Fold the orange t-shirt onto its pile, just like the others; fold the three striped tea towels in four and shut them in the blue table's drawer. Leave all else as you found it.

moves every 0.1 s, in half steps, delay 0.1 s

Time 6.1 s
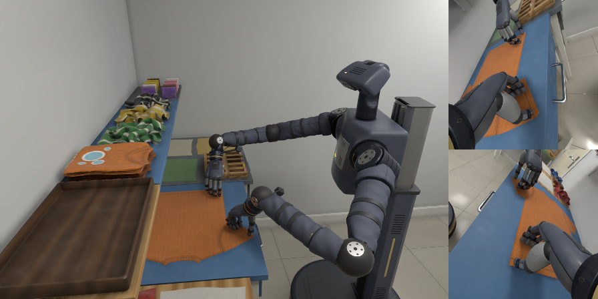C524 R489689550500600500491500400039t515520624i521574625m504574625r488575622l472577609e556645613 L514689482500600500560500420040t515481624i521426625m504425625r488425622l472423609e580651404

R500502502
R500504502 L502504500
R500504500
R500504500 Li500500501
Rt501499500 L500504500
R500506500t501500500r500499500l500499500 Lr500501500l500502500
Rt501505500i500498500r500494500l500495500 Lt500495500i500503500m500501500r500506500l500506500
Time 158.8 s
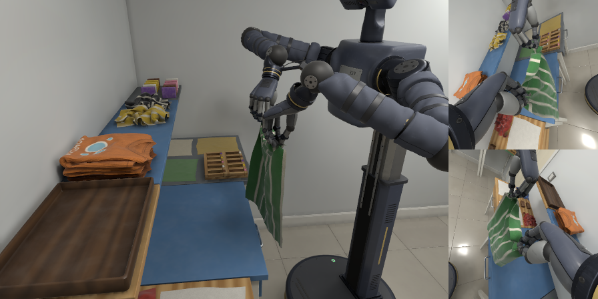C524 R534590499499600500451500413000t517548621i523557626m504554625r487550622l473552609e529533599 L538590451499600500565500424000t514454621i520443626m503445626r488452622l472450609e615573395

R500536500e500538500 L502536500e500538500
R500536500e500538500 L500536500e500538500
R500536500e500536500 L500536500e498538500
R500540502e500538500 L500540500e500538500
R500540502e500538500 L500540502e500538500
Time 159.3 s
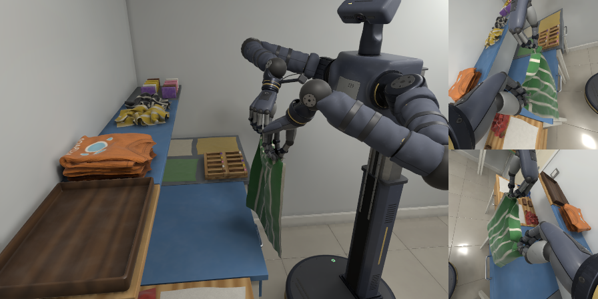C524 R534601499499600500451499413000t517548621i523557626m504554625r487550622l473552609e529544599 L538601451499600500565500424000t514454621i520443626m503445626r488452622l472450609e615584395

R500534500e500536500 L500534502e498536500
R500532500e500536500 L500532500e498536500
R500534500e500536500 L500534500e500536500
R500536500e500536500 L500536500e500536500
R500536500e500536500 L500536500e500536500
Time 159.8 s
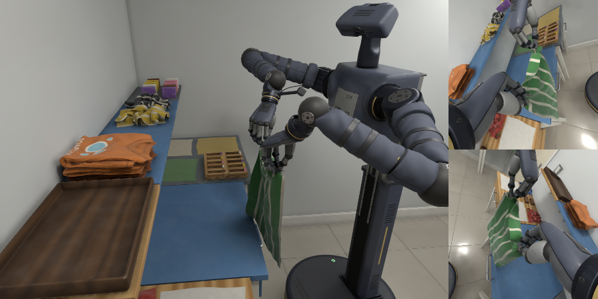C524 R534611499499600500451499413000t517548621i523557626m504554625r487550622l473552609e529554599 L538611451499600500565500424000t514454621i520443626m503445626r488452622l472450609e615594395

R502536502e500536500 L500536500e500536500
R502534502e500534500 L500536500e500534500
R500534500e500534500 L500534500e500534500
R500536500e500536500 L502536500e500536500
R500538500e500538500 L502536500e500538500
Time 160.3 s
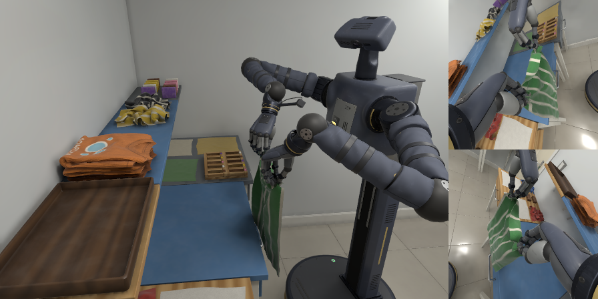C524 R534621499499600500451499413000t517548621i523557626m504554625r487550622l473552609e529564600 L538621451499600500565500424000t514454621i520443626m503445626r488452622l472450609e615604395

R500536500e500536500 L500536500e500536500
R500534500e500534500 L500534502e498534500
R500534500e500536500 L500534502e500536500
R500536500e500536500 L500536500e500536500
R500534500e500536500 L500536500e500536500
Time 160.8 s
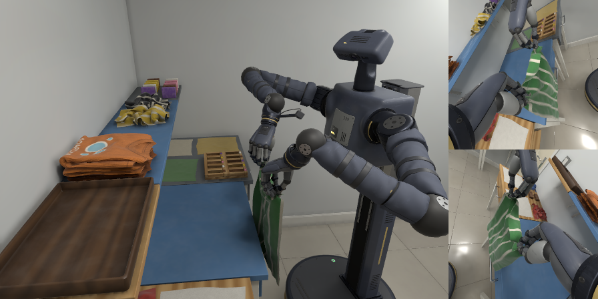C524 R534631499499600500451499413000t517548621i523557626m504554625r487550622l473552609e529574599 L539631451499600500565500424000t514454621i520443626m503445626r488452622l472450609e615614395

R500534500e500534500 L500534500e500536500
R500530502e502532502 L500530500e498534500
R500522502e502528502 L500522500e496532499
R500514500e502518500 L500512500e496520501
Re500506500 L500504502
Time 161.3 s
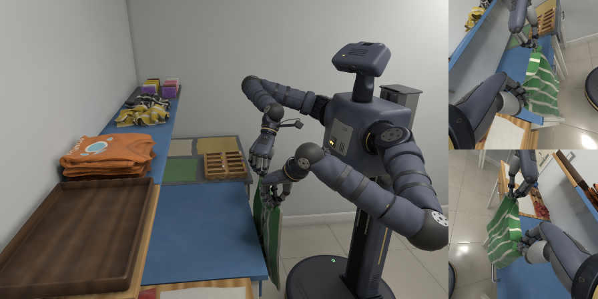C524 R534639499500600500451500413000t517548621i523557626m504554625r487550622l473552609e529583600 L538639451500600500565500424000t514454621i520443626m503445626r488452622l472450609e615624395

hold
hold
hold
hold
hold
hold
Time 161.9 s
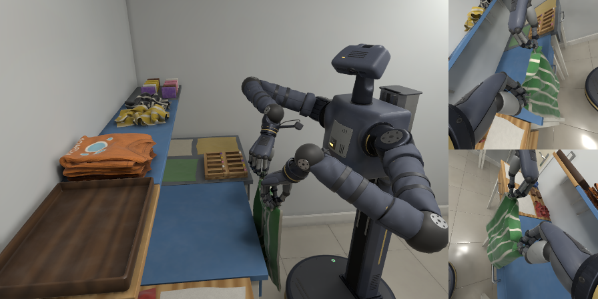C524 R534640499499600500451499413000t517548621i523557626m504554625r487550622l473552609e529584600 L538640451499600500565500424000t514454621i520443626m503445626r488452622l472450609e614625395

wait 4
R488510502500502502500 L487510496500498502500
R474520500501504504500 L475520494499496504500
R459528498499506506500 L460528492499492506500
R451532499499508506500 L452532489499492508500
R449534500499510506500 L450534492499492508500
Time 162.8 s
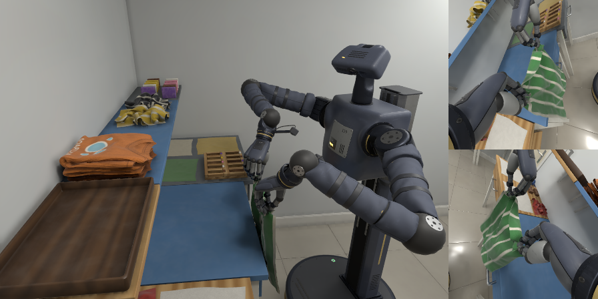C524 R527645499496600500448498415000t517548621i523557626m504554625r487550622l473552609e528587600 L532645450496600500568503426000t514454621i520443626m503445626r488452622l472450609e613627396

R449534498497508509500 L450534494499492508500
R451532496498506510500 L450532494500492510500
R449532496498506510500e496516490 L450532494500494510500
R448534494498506510500 L450534494500496510500
R448532494498504512500 L448534494500496512500
